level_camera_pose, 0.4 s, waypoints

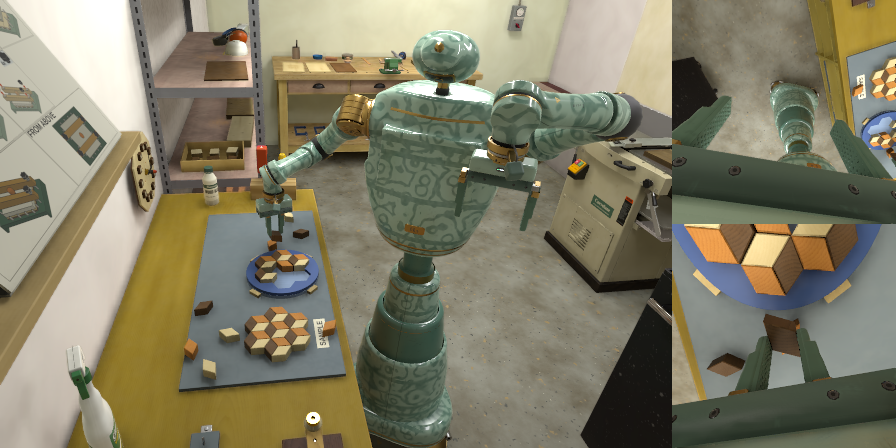R -176 833 1314, 0 100 0, -90 0 -43, 29. L 311 433 757, 0 100 0, -92 0 39, 110. Base. Camera 935, 2 52 85, 100 -4 0
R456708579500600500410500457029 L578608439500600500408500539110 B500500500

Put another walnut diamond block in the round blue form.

R458708559501600500400501508021
